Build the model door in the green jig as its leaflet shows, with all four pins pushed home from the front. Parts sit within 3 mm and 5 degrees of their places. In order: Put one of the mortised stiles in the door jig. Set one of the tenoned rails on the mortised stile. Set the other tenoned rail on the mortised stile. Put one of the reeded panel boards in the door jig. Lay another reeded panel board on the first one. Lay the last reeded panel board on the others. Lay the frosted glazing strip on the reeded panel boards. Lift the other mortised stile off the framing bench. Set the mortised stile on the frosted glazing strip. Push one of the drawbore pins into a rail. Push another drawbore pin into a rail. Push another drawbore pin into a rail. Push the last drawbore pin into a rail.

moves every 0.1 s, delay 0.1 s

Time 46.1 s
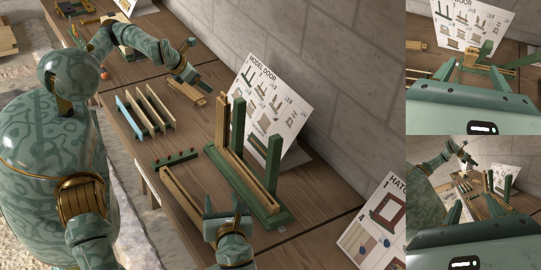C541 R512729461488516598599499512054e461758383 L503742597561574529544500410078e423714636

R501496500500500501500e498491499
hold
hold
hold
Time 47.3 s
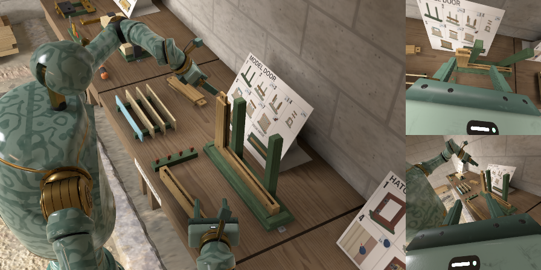C541 R504727454497515599600500503054e448753381 L508740590563574523535500406078e430712636

B488522431
B487524425
B486526421
B486526419
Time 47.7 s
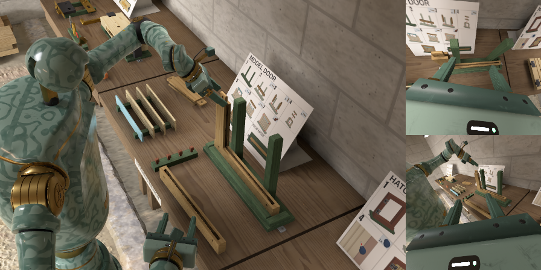C541 R485727441518515597598500482054e417753382 L517740574566574510515500401078e449712635

B486526419
B486526421
B487524426
B488522431
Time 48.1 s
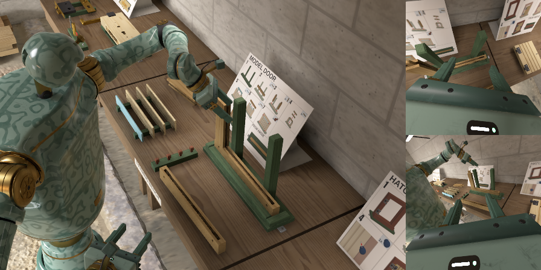C541 R461727432540515591592500460054e380753390 L522740553567574495492500400078e470712629

B489520439
B491517448
B493513459
B494509470
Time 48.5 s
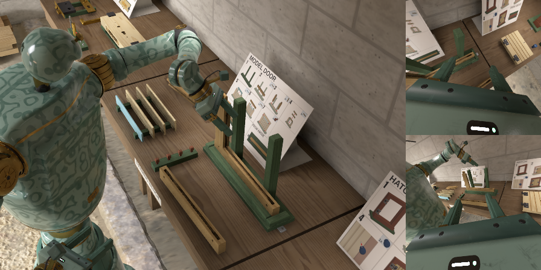C541 R442727429554515583584500445054e354753402 L523740539565574484475500403078e485712621

B496506482
hold
hold
hold
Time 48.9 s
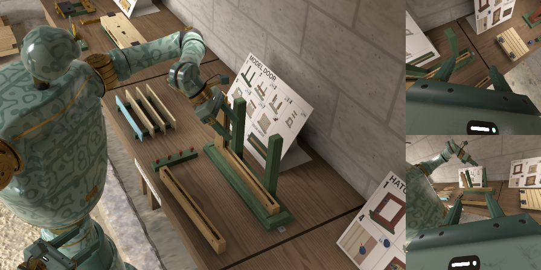C541 R437727429558515580581500441054e346753407 L523740535564574481471500404078e490711617

hold
hold
hold
hold
